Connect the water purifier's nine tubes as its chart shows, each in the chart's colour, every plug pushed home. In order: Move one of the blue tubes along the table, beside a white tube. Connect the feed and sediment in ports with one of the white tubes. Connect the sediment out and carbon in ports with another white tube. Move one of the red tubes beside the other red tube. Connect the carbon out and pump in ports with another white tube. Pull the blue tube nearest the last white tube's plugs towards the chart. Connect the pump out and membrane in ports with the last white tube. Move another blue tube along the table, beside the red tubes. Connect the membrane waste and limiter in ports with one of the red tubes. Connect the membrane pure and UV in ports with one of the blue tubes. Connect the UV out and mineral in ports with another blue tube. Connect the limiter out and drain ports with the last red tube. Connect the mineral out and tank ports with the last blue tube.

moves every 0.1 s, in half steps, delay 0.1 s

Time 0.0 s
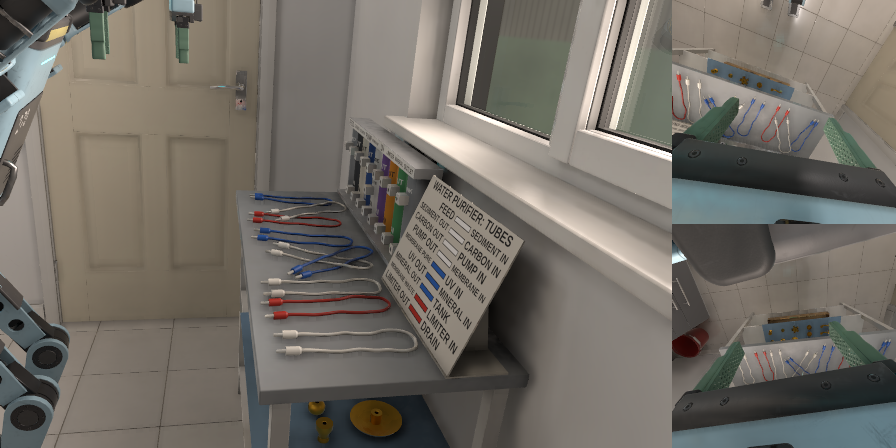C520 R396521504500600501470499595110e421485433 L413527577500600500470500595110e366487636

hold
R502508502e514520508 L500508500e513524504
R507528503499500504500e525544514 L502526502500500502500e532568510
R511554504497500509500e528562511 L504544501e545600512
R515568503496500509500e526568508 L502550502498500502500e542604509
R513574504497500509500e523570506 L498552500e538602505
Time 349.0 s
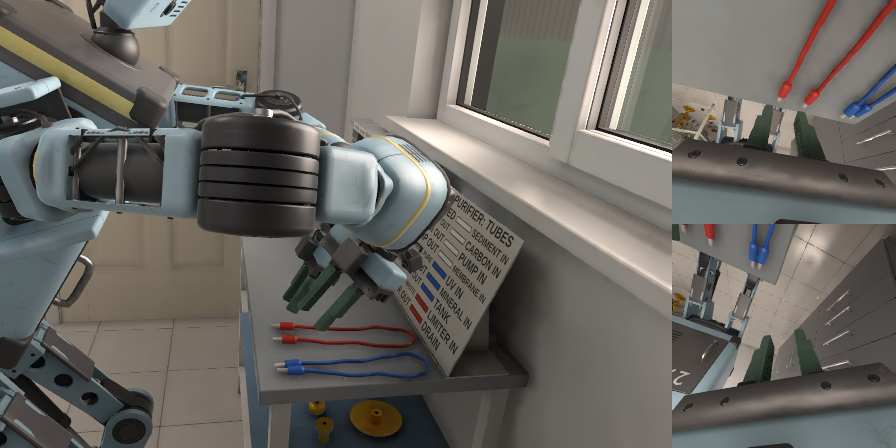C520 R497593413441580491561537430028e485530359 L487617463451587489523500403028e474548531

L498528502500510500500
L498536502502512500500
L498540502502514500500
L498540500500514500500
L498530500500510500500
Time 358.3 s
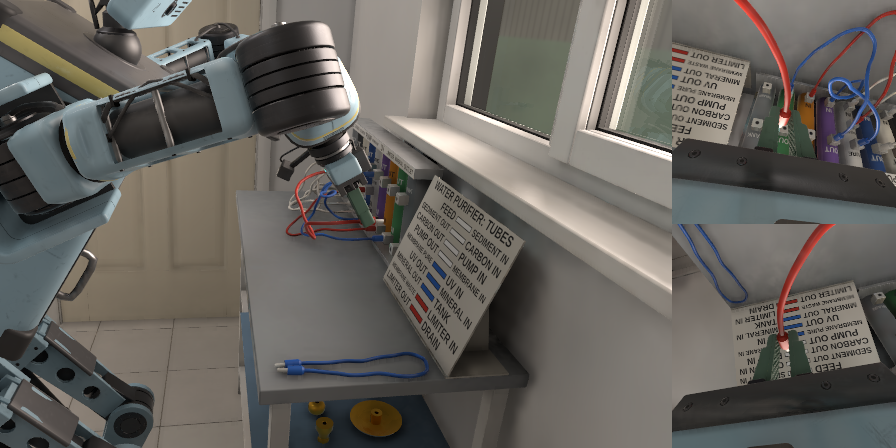C520 R518577471549587510481499598013e489513389 L505577544549587509481500598013e432519598

B501533500
B501534500
B500533500
B500530500
L500500498 B500526500
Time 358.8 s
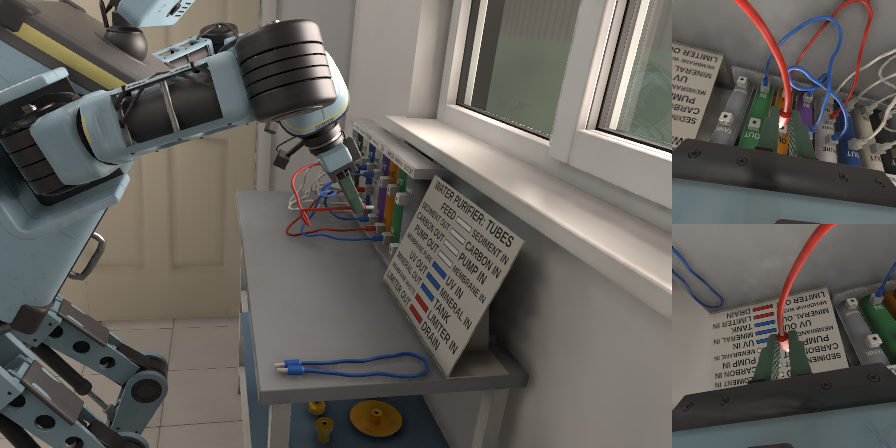C520 R515577488549587510481500598013e486513406 L502577562549587509481500598013e429519616

B500522500
B500516500
B500508500
hold
hold
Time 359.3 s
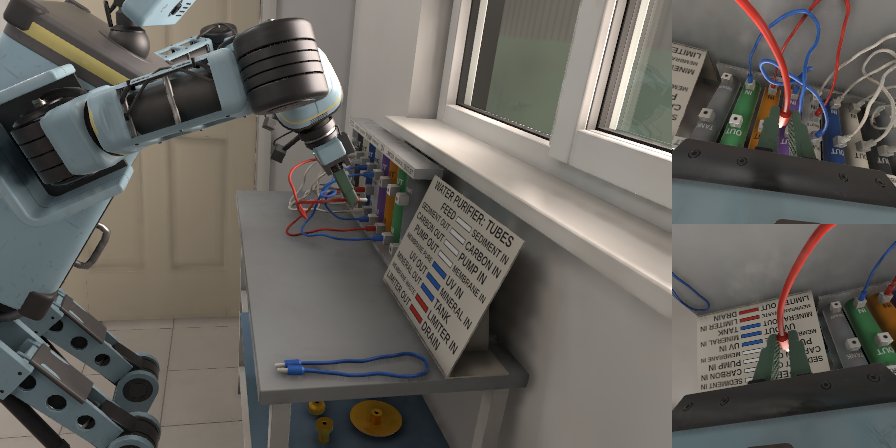C520 R513577497549587510481500598013e484513417 L500577571549587509481500598013e427519626

hold
hold
hold
hold
hold
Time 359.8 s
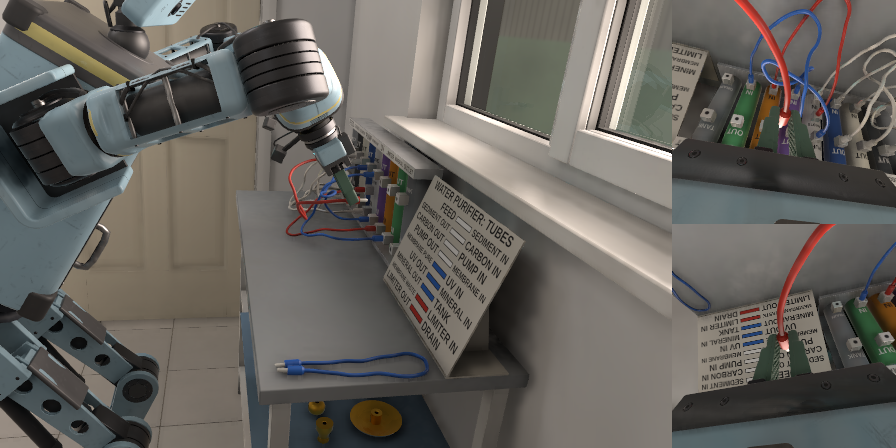C520 R513577497549587510481499598013e484513416 L500577570549587509481500598013e427519626

hold
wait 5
R499510508 L501500504
R499522518500502500500 L500500510
R500540533500506500500 L500502520
R500554545500508502500 L499504529
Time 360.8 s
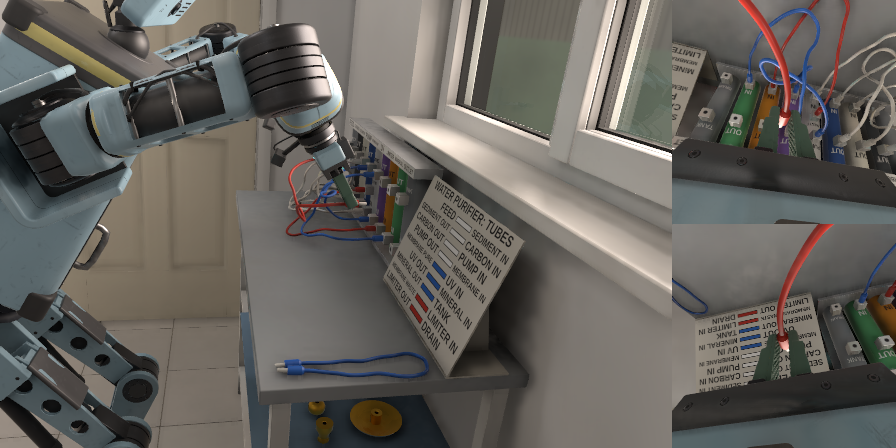C520 R513580499549587509482499598013e485514419 L500577571549587509481500598013e426519626

R501572559498508502500 L499504537
R504582566498508502500 L497504541
R514582565500506502500e513548583 L498504543
R523578561 L498504543
R538570552502496500500 L498504543
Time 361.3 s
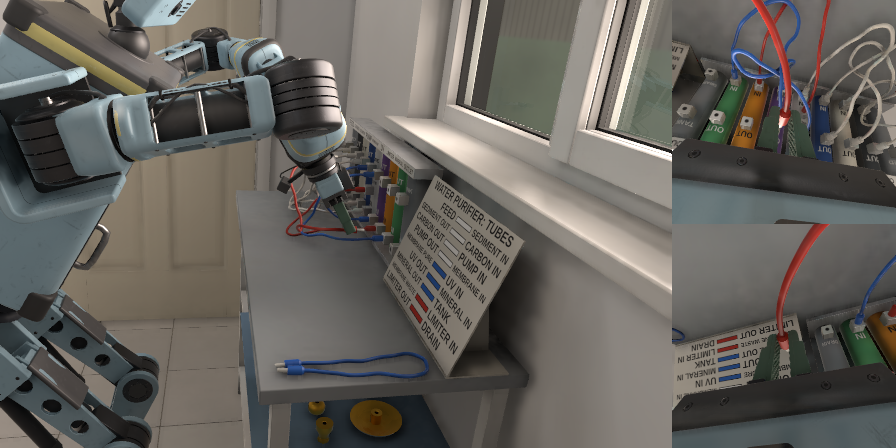C520 R516601515547588505490500599013e490525439 L500578582549587509481500598013e420522631

R549564544502492500500 L500504543
R553552533502490500500 L501504538e477504510
R547542526502490500500 L499504531
R533528516502492500500 L498500521
R520518509 L498502513
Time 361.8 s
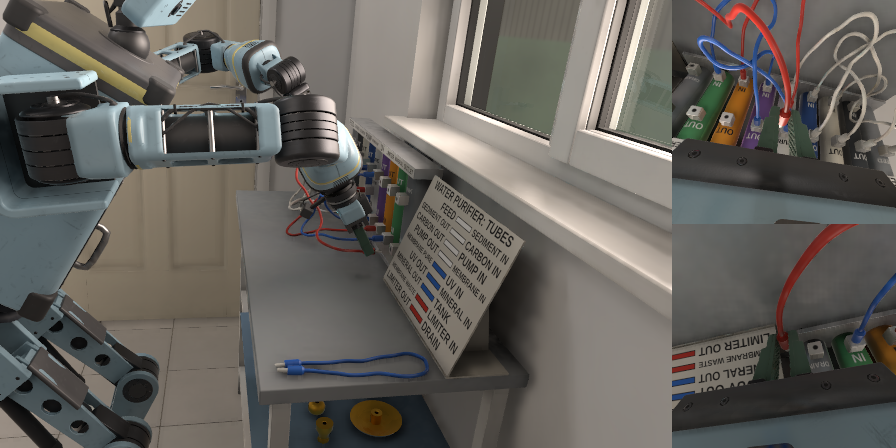C520 R528616525546588509483499599013e491538450 L499579591549587509481500598013e413525635

R511506504 L499500506
hold
hold
hold
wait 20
R499502518502498498500
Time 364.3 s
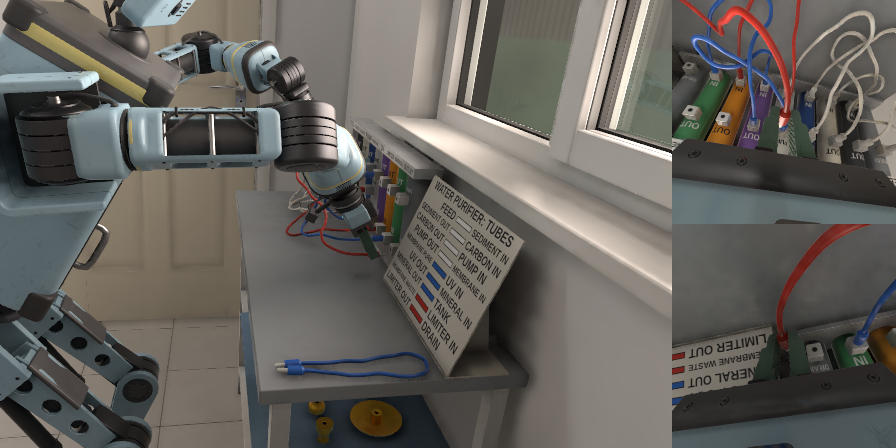C520 R530617526546588510482499598013e491540451 L499579593549587509481500598013e412526635

R498504535501496496500
R500506543
R501504540
R507502529
R513500518
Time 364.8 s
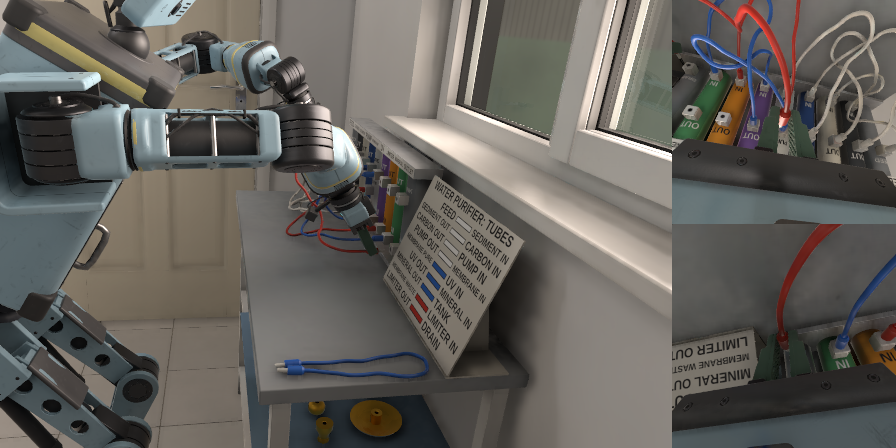C520 R530618534548587510481499598013e489542458 L499579593549587509481500598013e412526635

R514500510
R513500504
R513500504
R515500503
R519500505
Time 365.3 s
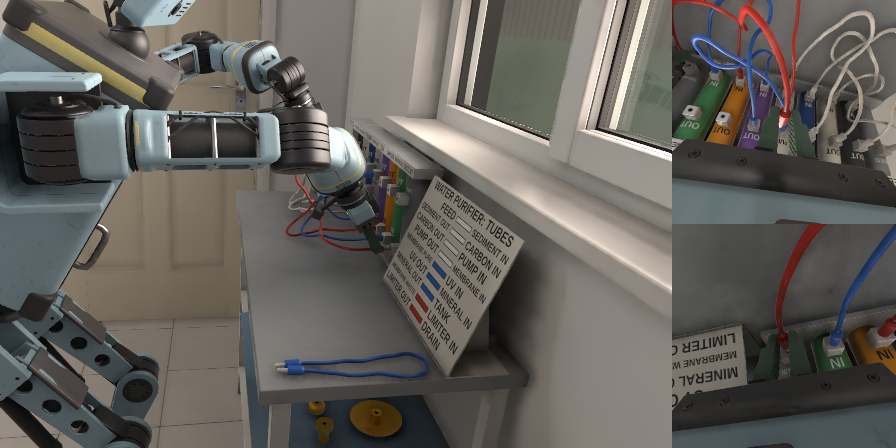C520 R533618537548587511481498598013e488544461 L499579592549587509481500598013e412526635

R527498505
R532498506
R532496506502498498500
R530496507
R521496504 L504502501
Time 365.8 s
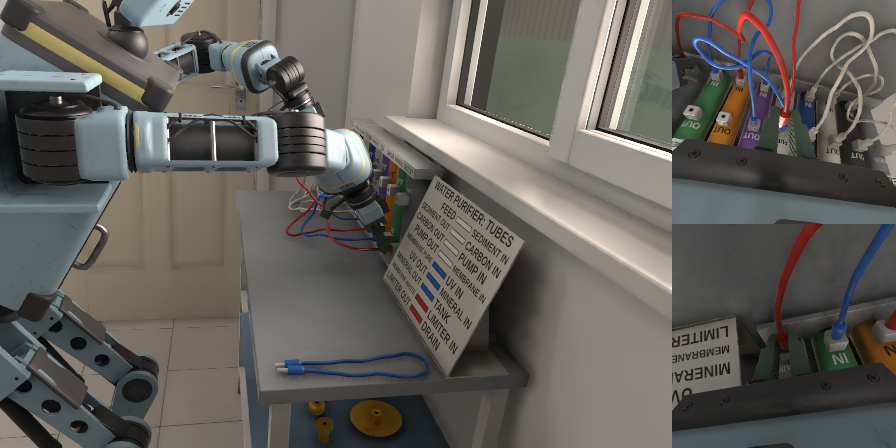C520 R538618538546588510481499598013e487546464 L499579592549587509481500598013e412526635

R511498502
R502498500
R500498500
hold
hold
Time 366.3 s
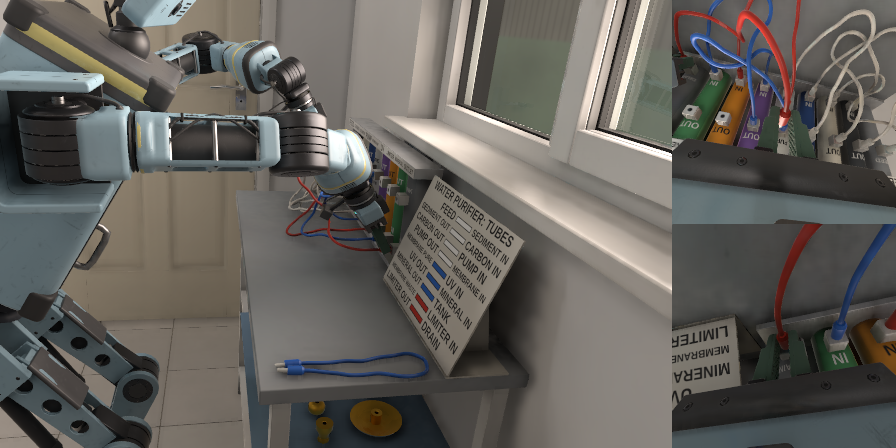C520 R538618538547587511481498598013e488546463 L500579593549587509481500598013e412526635

hold
hold
hold
R500498500500500500515
hold
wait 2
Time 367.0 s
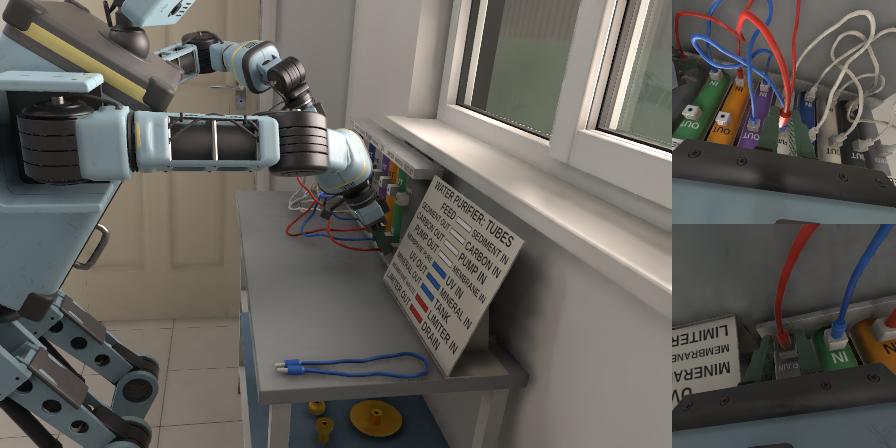C520 R538618538547587511481498598028e488545463 L499579593549587509481500598013e412526635

hold
R496494499 L501500494500498500500
R489486498 L503502485
R478472490500504498500 L509504472500498502500
R466460480500508498500 L513506459500496502500
R451446464500514500500 L515506448500494500500
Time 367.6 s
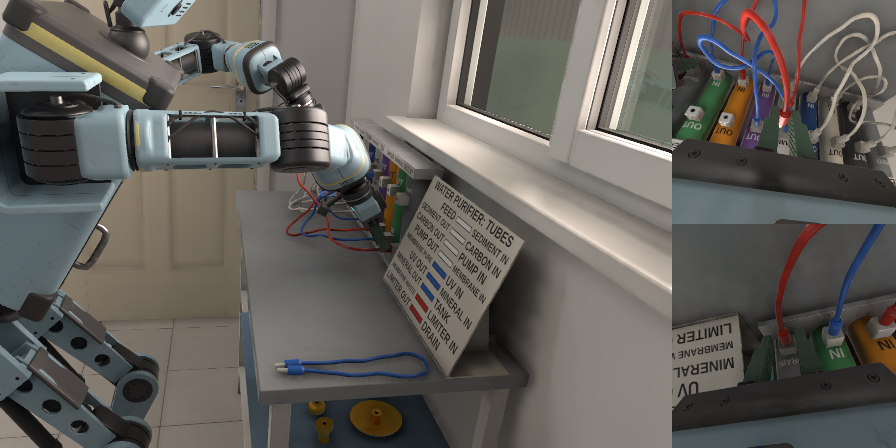C520 R535615537548587510482499598028e488543461 L500580589549587510480500598013e415525634

R438436452500522500500 L518506440500494500500
R431434445498530500500 L521506439500494502500
R428438442498536500500e494438477 L523508445500494502500e554484462
R434448441498550500500e490446490 L525512457e543488468
R444458437500562500500 L527512469
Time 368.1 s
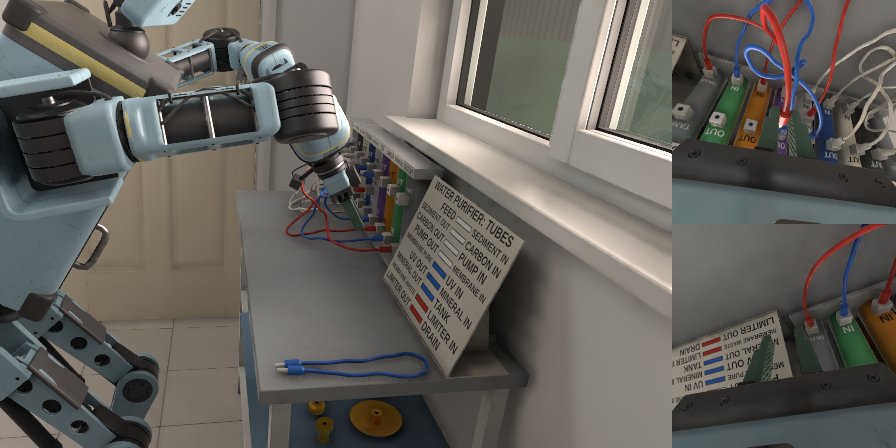C520 R518598524550587499503499600028e489527452 L505582575547587513474499597013e430521625

R452472436500574500500 L531512482498504500500
R458480435500584500500 L535512492500506500500
R460486434500590500500 L536514496500506500500
R461486432500592500500e500496498 L536514496500506500500
R463486431498590500500e496480489 L536512496500506498500
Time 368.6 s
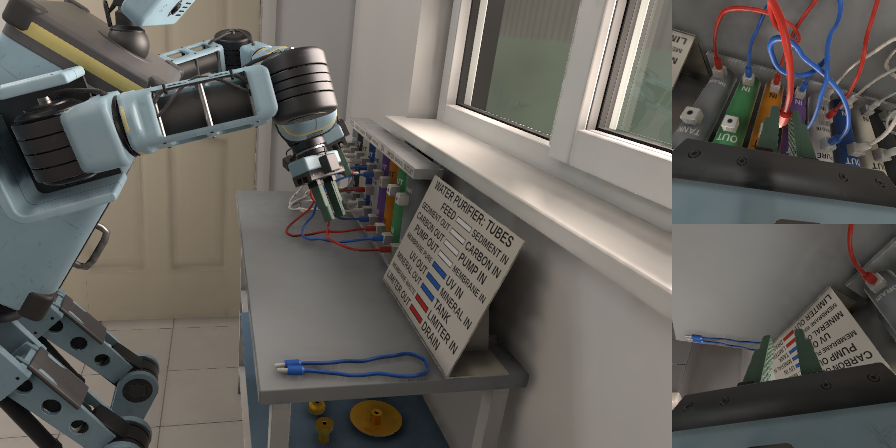C520 R505591507538587467567499574028e487522452 L514585570547588512477499597013e437522619

R463486433500588500500e494472481 L534512496500506498500
R465488441500580500500e499482470 L530512499502504500500
R468490449500570502500e502490465 L526510497502504500500
R479494463500550502500e503498473 L518508497500504500500
R487494476500532500500 L512504500
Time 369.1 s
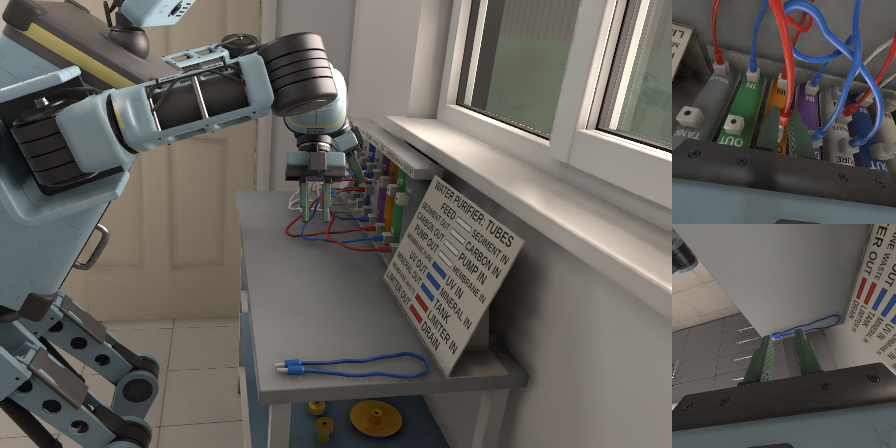C520 R495587491504587450600500508028e487517445 L522588569548587510482499598013e442525615

R492498489500516500500 L506502501
hold
hold
hold
hold
L506500501
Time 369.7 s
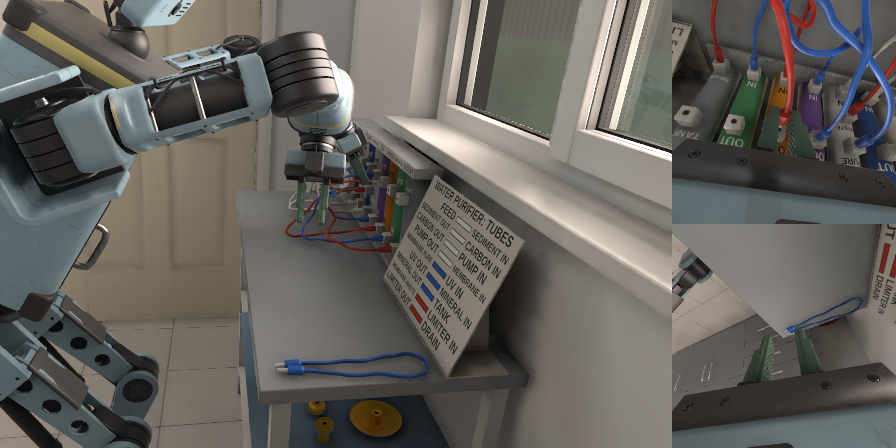C520 R494586488497587450600500493028e487517442 L524589569548587509483499598013e443525615

L513500502500502498500
L516500501
L517500503
L521500504
L525498506
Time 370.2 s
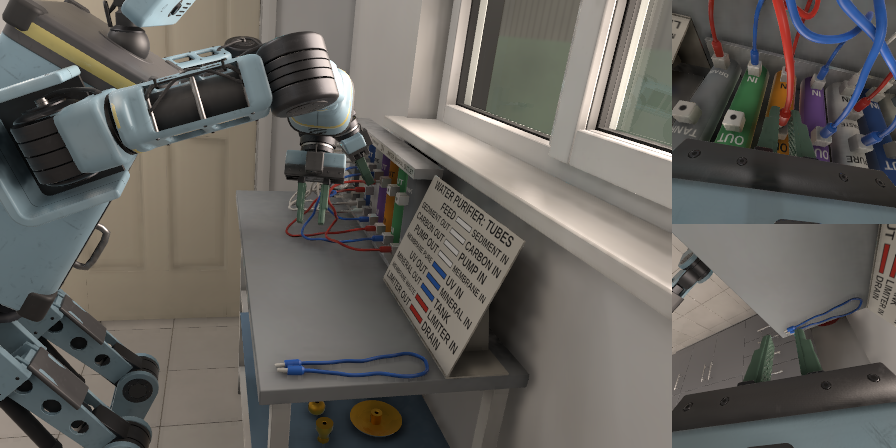C520 R494586488497587450600500493028e487517442 L528589569548587509483499599013e444526614

L529498505
L532498506
L527498505
hold
L511498502
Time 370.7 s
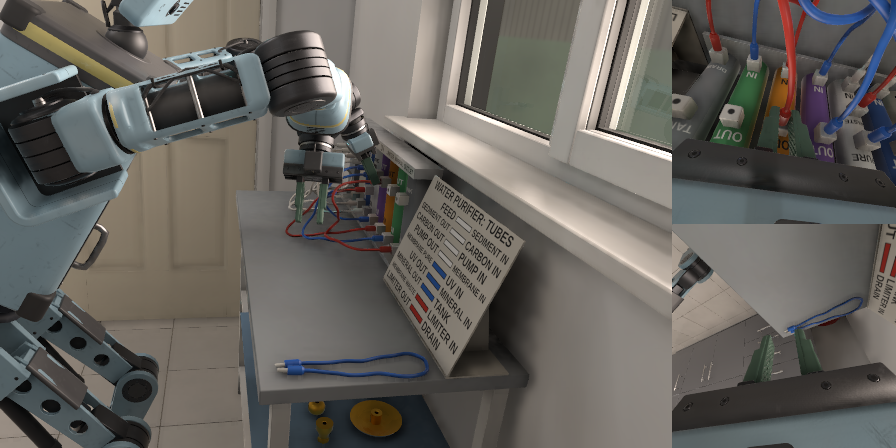C520 R493586488497587450600500493028e487517442 L531589570546588509483499599013e446527611

L500500500
L498500498
hold
hold
L500498498500500500515
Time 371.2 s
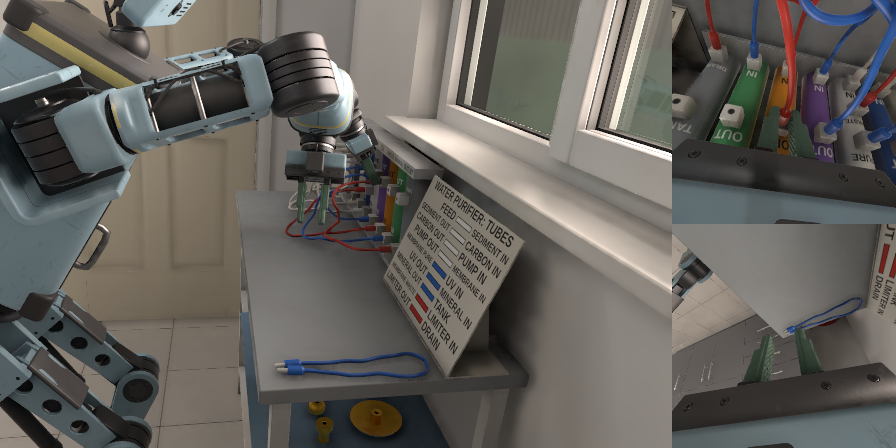C520 R494586488497587450600500493028e487517442 L531589570548587509483499599013e445527613

hold
hold
hold
hold
R499500496500502502500 L494494501
R499500492500504502500 L486486501e492484503
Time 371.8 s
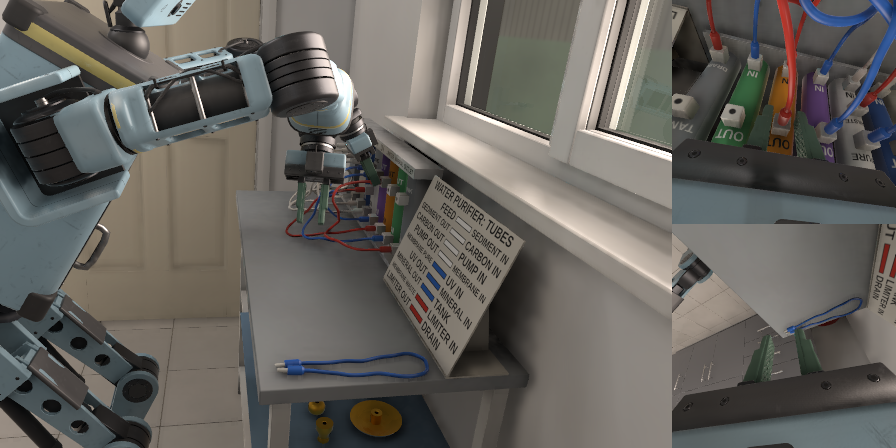C520 R494586488497587450600500493028e487517442 L530589569548587509483499599028e445527612

R497502484501508504500 L468474502500494500500
R498504476499514506500 L446468504500486500500
R497506470499518508500 L421468510500478500500
R496506468502518510500 L406470511498468500500
R496506466502520510500 L408480496498454500500
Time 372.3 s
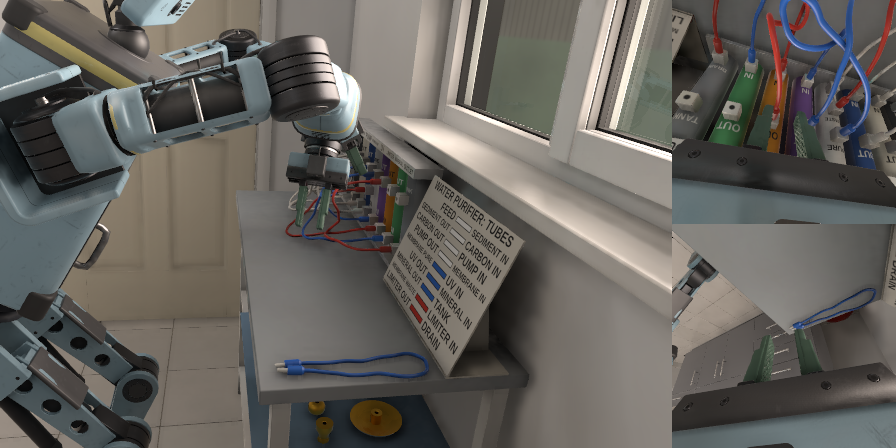C520 R493587483488586451598504483028e488518437 L519582571548587514474499596028e439521617

R497506464501520508500 L420490476497440505500e512472475
R497506464503520508500 L442502448495426507500e548470438
R497506464504520509500 L460512424494416509500e573478409
R498504466504520509500 L471518410492410510500e579494398
R498506466504518509500 L475520407489408508500e571506398
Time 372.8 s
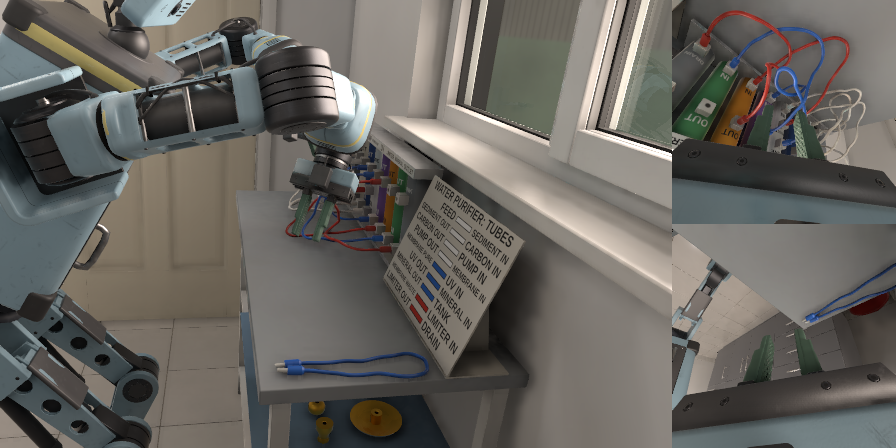C520 R492589473472586457593513466028e488521426 L500580562530589534424501565028e444514608

R496506466504518509500 L475520407489406504500e558514406
R496504466503520508500 L477520405488408502500e546518416
R496504466503520508500 L477520405488408500500e537520424
R496506466503520508500 L477518407490406500500e529520434
R496506466505520507500 L477518409489408498500
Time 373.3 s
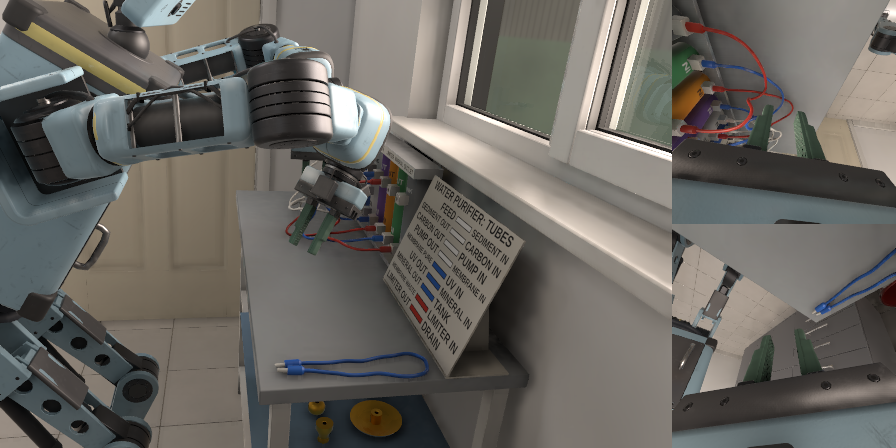C520 R491590464458584467584522450028e487524414 L493585537494593536401500484028e459518583

R498506466505520507500 L477520407489408494500
R498506466505518507500 L477520407490406492500
R496504466506518509500 L479518406492406491500
R496504466505520507500 L479518406494408491500e506500464
R498506466505520507500 L477518409496408491500e502490465
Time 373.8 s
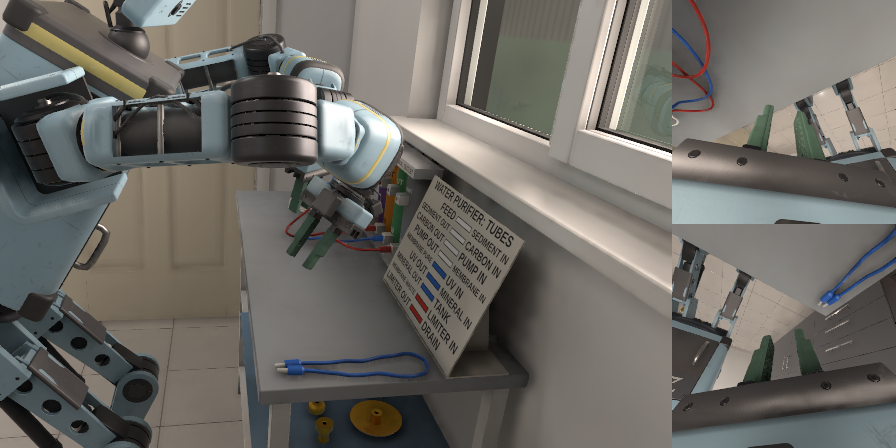C520 R490591455447582480572531437028e483527401 L487590512478597514449501414028e463522571

R497504470507518505500 L479516416499416492500e500488465
R497504474505514505500 L483514430499428494500e500490465
R497504482503510504500 L489510449499450494500
R498502488502506502500 L492506469499468496500
L497502486500484498500
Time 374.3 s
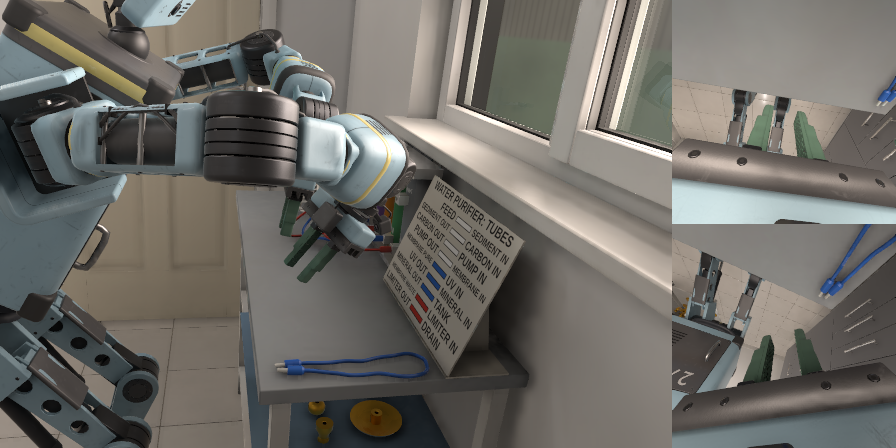C520 R489593447441580492560537429028e478530392 L481595491482598498517501401028e463520561

hold
hold
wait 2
B500499500
B500495500
B500490500
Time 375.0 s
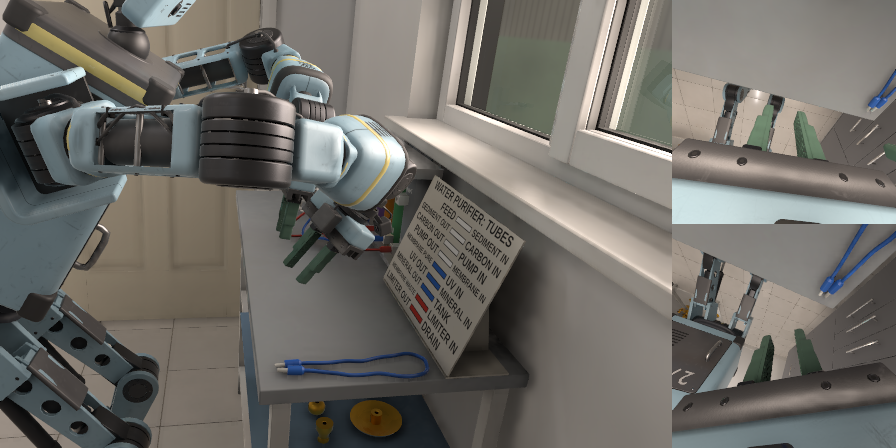C520 R489593447441580493559537429028e478530391 L481595490483598496524500403028e463519560

B500485500
B500480500
B499476500
B499472500
B500469500
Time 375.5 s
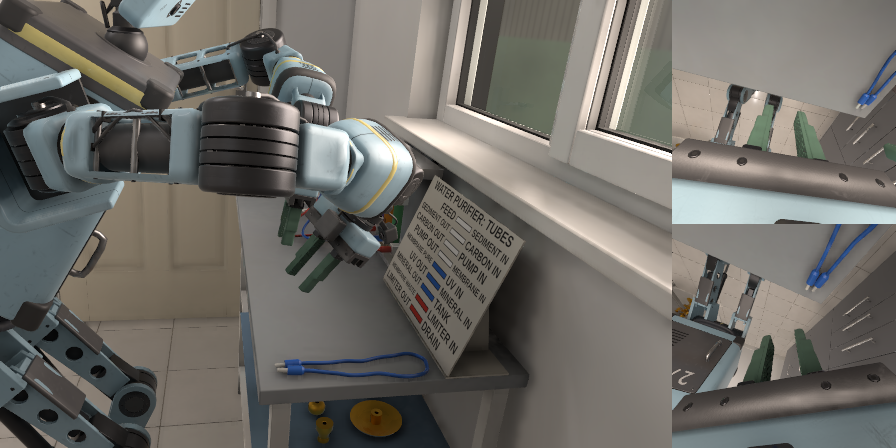C520 R491593438441580493559537429028e479530382 L483595481483598496523500403028e465519552

B500466500
B499464500
B499464500
B500464500
B500464500
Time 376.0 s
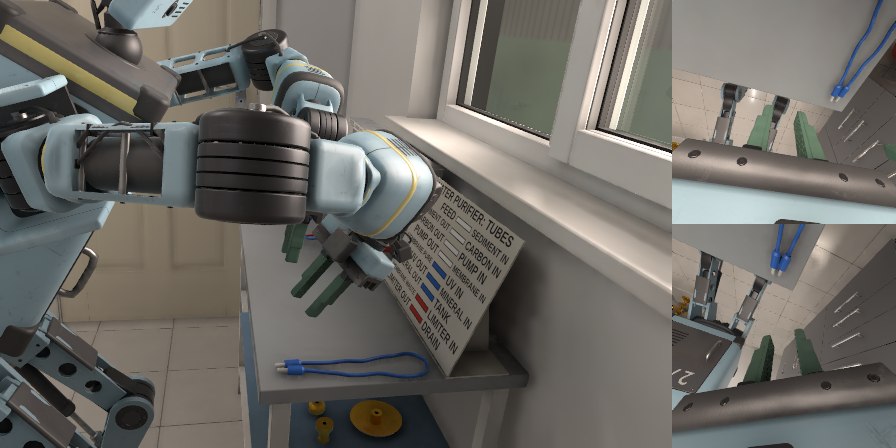C520 R494593420441580493559538429028e483530364 L486595463483598496523500403028e468519534

B499465501
B499467501
B500469500
R500500502 B500472500
B500476500
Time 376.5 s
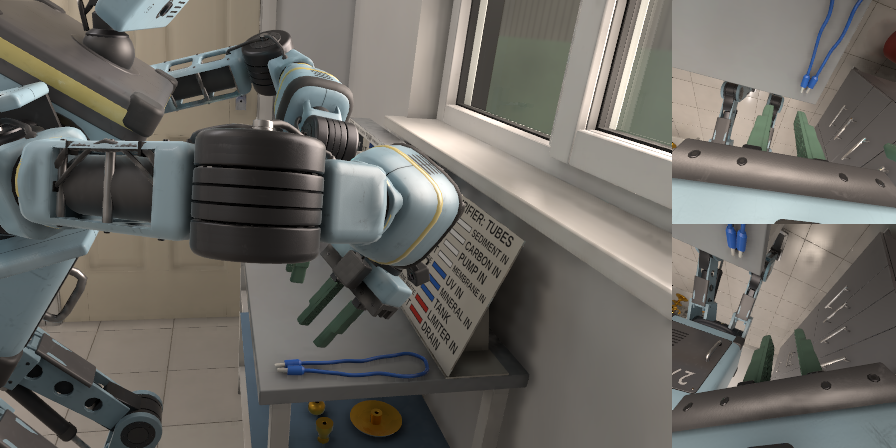C520 R498593402441580493559538429028e486530346 L489595444483598496524500403028e472519515

B499481500
B499486500
B500491500
hold
hold
